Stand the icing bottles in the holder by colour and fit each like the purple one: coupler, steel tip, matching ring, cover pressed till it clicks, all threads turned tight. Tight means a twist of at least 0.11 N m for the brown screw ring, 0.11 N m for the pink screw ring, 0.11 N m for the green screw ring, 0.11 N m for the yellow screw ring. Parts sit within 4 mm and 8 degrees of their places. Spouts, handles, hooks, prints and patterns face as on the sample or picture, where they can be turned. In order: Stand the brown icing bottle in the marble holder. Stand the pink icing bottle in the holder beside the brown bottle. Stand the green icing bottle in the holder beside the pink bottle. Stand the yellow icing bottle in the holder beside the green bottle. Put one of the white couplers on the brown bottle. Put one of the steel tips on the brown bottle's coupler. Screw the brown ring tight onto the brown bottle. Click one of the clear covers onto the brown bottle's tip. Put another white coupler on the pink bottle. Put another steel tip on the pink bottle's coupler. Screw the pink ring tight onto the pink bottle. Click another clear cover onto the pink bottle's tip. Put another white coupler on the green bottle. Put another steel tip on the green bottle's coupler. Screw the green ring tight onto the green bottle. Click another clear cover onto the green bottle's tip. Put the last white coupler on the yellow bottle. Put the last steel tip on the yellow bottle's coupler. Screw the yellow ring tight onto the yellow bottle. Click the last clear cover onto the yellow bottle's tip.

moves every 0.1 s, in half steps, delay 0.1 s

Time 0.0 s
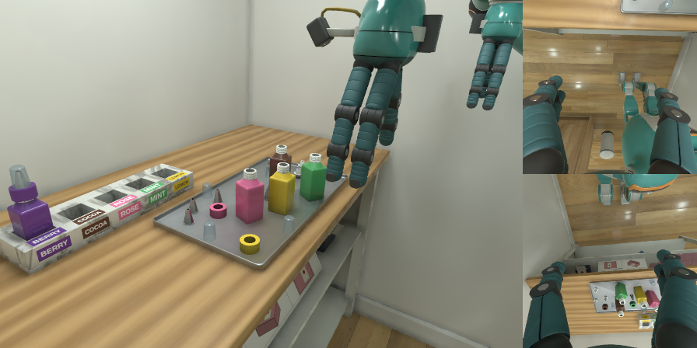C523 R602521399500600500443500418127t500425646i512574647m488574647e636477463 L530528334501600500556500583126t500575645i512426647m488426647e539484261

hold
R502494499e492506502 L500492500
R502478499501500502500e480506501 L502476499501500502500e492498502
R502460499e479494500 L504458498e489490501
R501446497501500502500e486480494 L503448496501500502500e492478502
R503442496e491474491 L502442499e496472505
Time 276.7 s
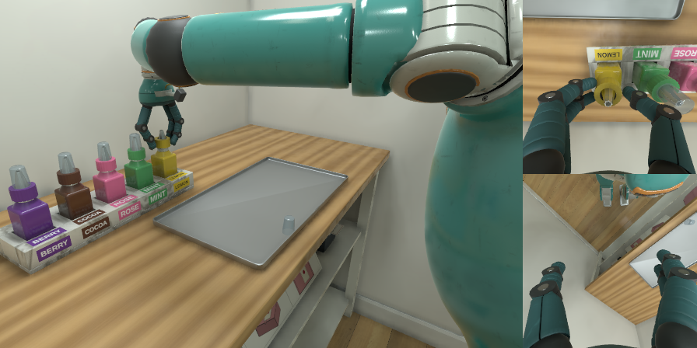C523 R605502424500600500404500471127t500425646i512574647m488574647e668470452 L442560440500600500443500418033t500526645i512475647m488475646e472505371

Lt500495500i500505500m500504500
Lt500499500i500501500m500499500
L500498500501508502500t500492498i500506498m500505499
L498500501500544500500t500484494i500513495m500511496
L498500501500584500500t500478491i500518494m500517495
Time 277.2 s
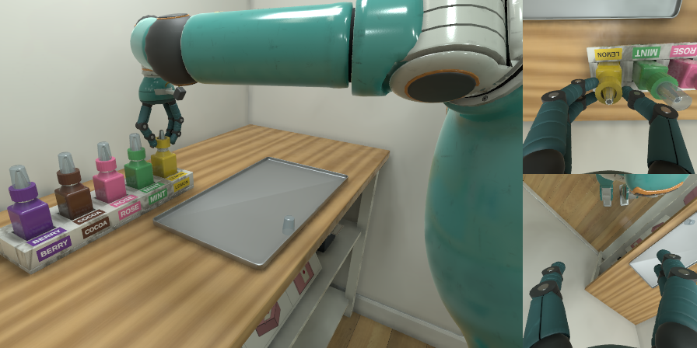C523 R605502424500600500404500471127t500425646i512574647m488574647e668470452 L442559440500600500432500427028t500523645i512477647m488477646e471505371

L500500500500602500500i500517494m500516495
L500498500500606500500i500518494m500516495
L500498500500608500500
L501500502500608500500
L501500502498606501500
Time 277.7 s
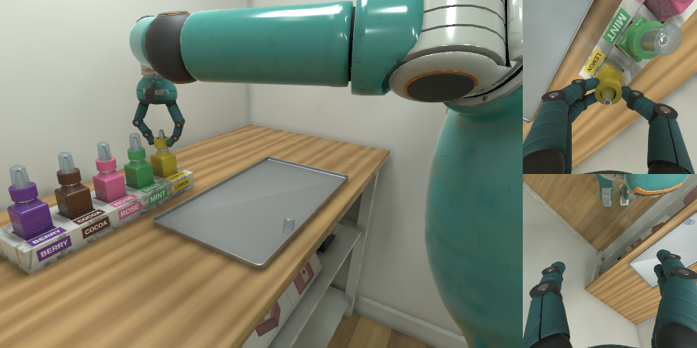C523 R605502424500600500404500471127t500425646i512574647m488574647e668470452 L442559440500600500401500516027t500522645i512478647m488478646e471504371

L500500500498606501500
L500500500500606500500
L500500500500608500500
L501500502500608500500
L501498502500606500500
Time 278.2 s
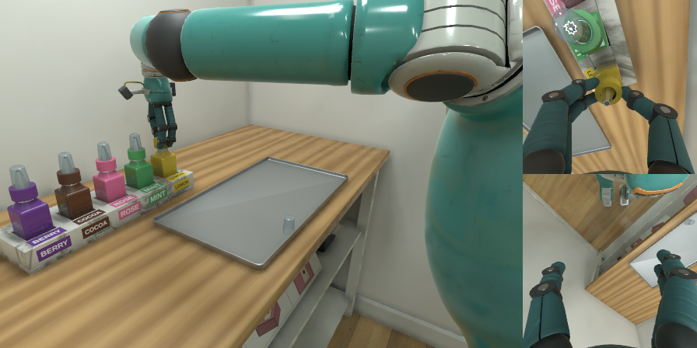C523 R605502424500600500404500471127t500425646i512574647m488574647e668470452 L442560440500600500460500592027t500522645i512478647m488478646e471504372

L500498500500606500500
L502498499500608500500
L502500499500608500500
L500500500501606502500
L500500500501606502500
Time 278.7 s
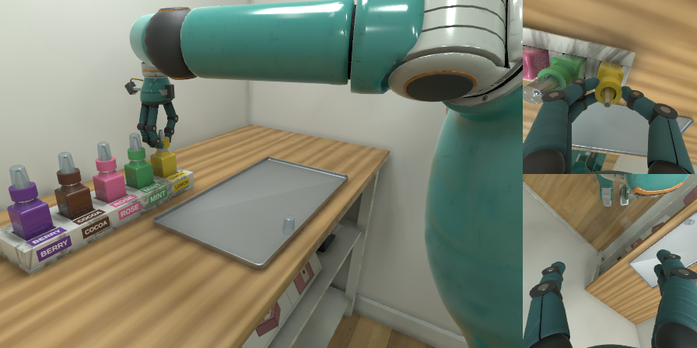C523 R605502424500600500404500471127t500425646i512574647m488574647e668470452 L443560440500600500555500584027t500522645i512478647m488478646e471503371

L502500499498608501500
L502498499498608501500
L499498498500608500500
L499500498500606500500
L499500498498606501500
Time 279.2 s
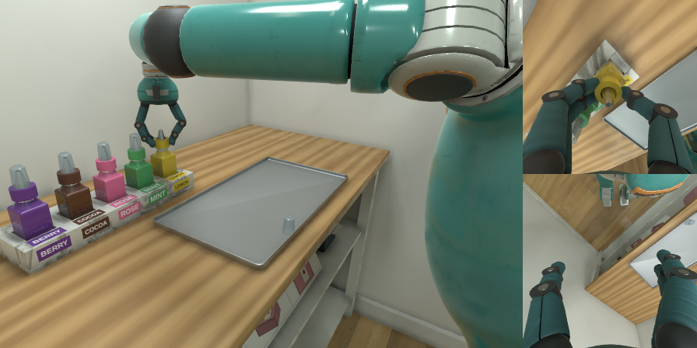C523 R605502424500600500404500471127t500425646i512574647m488574647e668470452 L443560440500600500600500499027t500522645i512478647m488478646e471503371

L500500500498606501500
L500500500500608500500
L499498498500608500500
L497498499500600500500
L498500501500562500500
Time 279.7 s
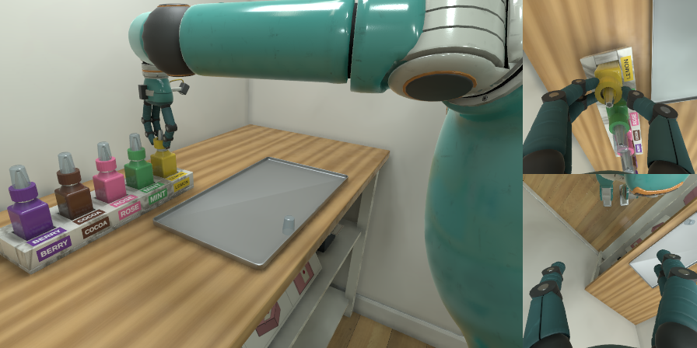C523 R605502424500600500404500471127t500425646i512574647m488574647e668470452 L443560440500600500554500416027t500522645i512478647m488478646e471502371

L500500500500522500500
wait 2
L500498500t500484494i500513496m500512496
L500496500t500495498i500505499m500504499
Lt500501500i500499500m500499500
L500498500500492500500t500502500i500498500m500498500
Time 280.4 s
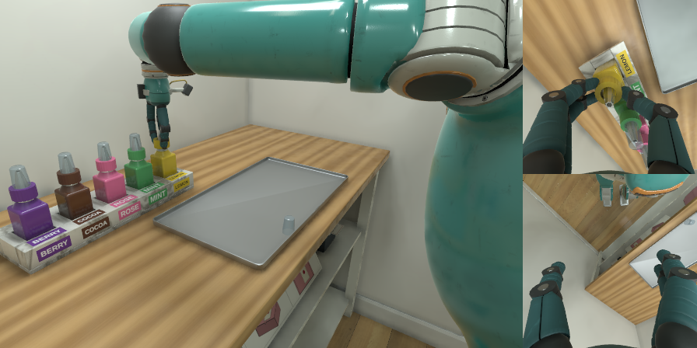C523 R605502424500600500404500471127t500425646i512574647m488574647e668470452 L443560440500600500546500411028t500523645i512477647m488478646e471502371

L500500500500456500500t500503500i500497500m500497500
L503502501501416502500t500503500i500496500m500496500
L503502501501398502500m500498500
L500502500502394499500
L500500500502394499500t500501500m500499500
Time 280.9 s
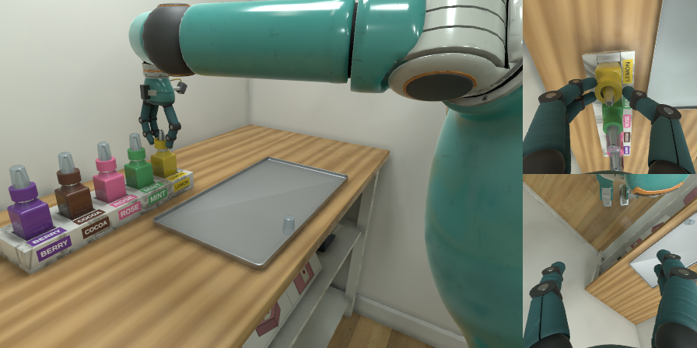C523 R605502424500600500404500471127t500425646i512574647m488574647e668470452 L443560440499600500589501455037t500527645i512473647m488474646e471502370

L501500502500394500500t500501500e502510504
L501500502500394500500t500501500
L501502502500392500500t500501500
L498498501502392499500
L498498501502394499500
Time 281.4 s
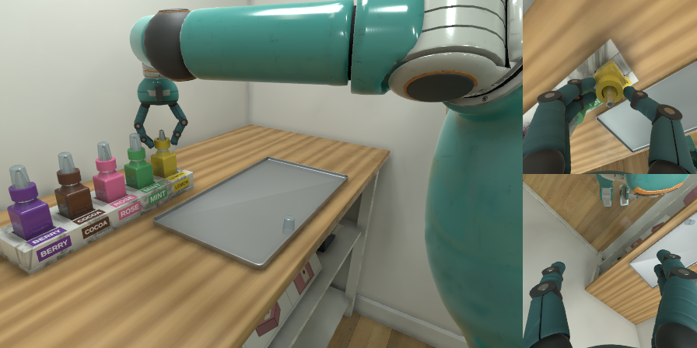C523 R605502424500600500404500471127t500425646i512574647m488574647e668471452 L443560440500600500586500551039t500528645i512472647m488473646e471504371

L498500501500394500500
L501502502500394500500
L501500502500392500500
L500500500500392500500
L500500500500392500500
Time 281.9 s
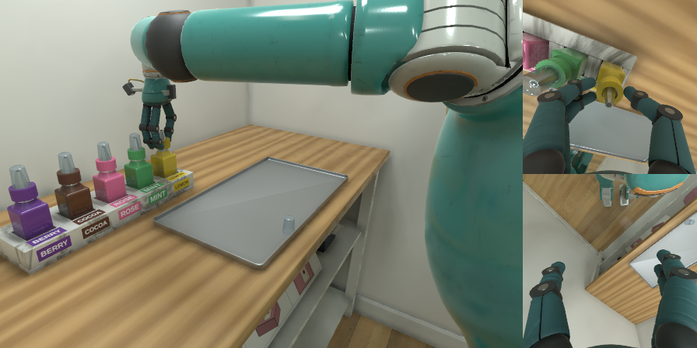C523 R605502424500600500404500471127t500425646i512574647m488574647e668471452 L443560441500600500505500600039t500528645i512472647m488473646e472504372

L499500498500394500500
L497500499500394500500
L497500499500394500500
L500500500500394500500
L499500498500392500500
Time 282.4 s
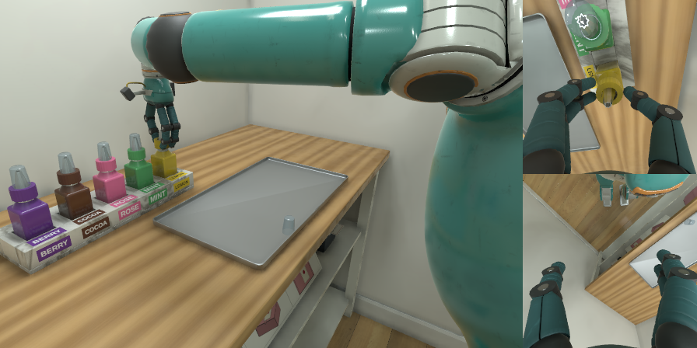C523 R605502424500600500404500471127t500425646i512574647m488574647e668471452 L442560441500600500418500558039t500528645i512472647m488473646e472505372

L499500498501392502500
L499500498501392502500
L500500500502394499500
L500500500502394499500
L502500499500394500500
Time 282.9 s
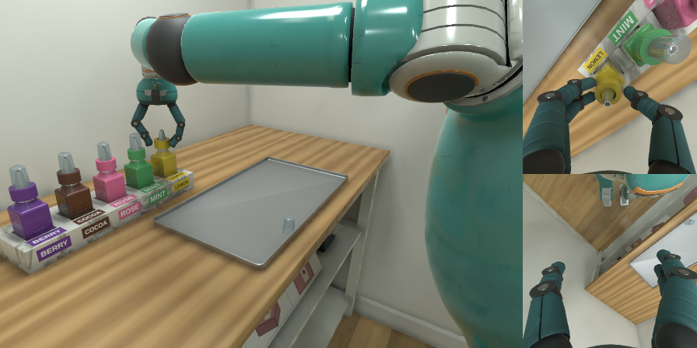C523 R605502424500600500404500471127t500425646i512574647m488574647e668471452 L442560440500600500407500462039t500528645i512472647m488473646e471505371

L502500499500400500500
L500500500500438500500
L500500500500478500500
hold
hold
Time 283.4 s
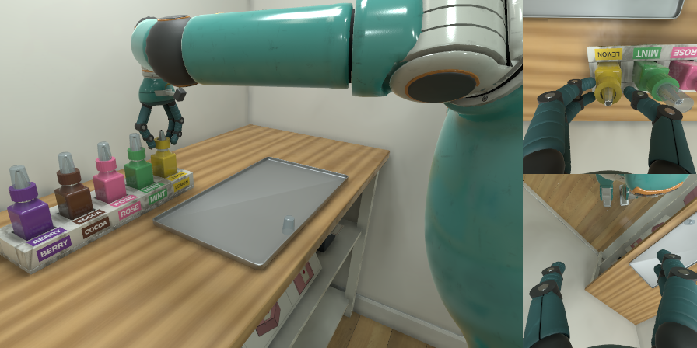C523 R605502424500600500404500471127t500425646i512574647m488574647e668471452 L442560440500600500443500418039t500528645i512472647m488473646e471506371

L497498499t500496500i500505499m500504500
Lt500495500i500506499m500505500
Li500506500
Lt500495500i500505500m500505500
Lt500497499i500502499m500502499
L500500500500506500500t500489496i500508497m500508497
